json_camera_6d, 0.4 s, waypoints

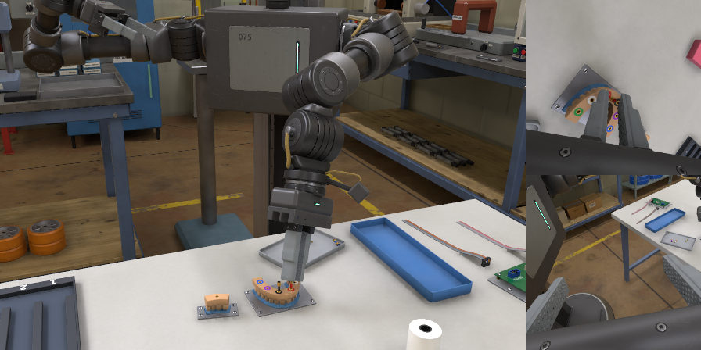R -272 -316 1179, 89 46 -2, -15 26 -95, 110. L 45 147 791, -15 98 -9, -58 -16 -80, 13. Camera 480, 0 -93 -37
{"right": {"position": [-0.272, -0.316, 1.179], "rotation": [0.433, -0.848, -0.305, -0.153, 0.265, -0.952], "gripper": 0.110}, "left": {"position": [0.045, 0.147, 0.791], "rotation": [0.800, 0.069, -0.597, -0.581, -0.160, -0.798], "gripper": 0.013}}

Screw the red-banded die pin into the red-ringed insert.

{"right": {"position": [-0.272, -0.316, 1.179], "rotation": [0.433, -0.848, -0.305, -0.153, 0.265, -0.952], "gripper": 0.110}, "left": {"position": [0.045, 0.145, 0.790], "rotation": [0.936, 0.170, 0.309, 0.319, -0.036, -0.947], "gripper": 0.013}}
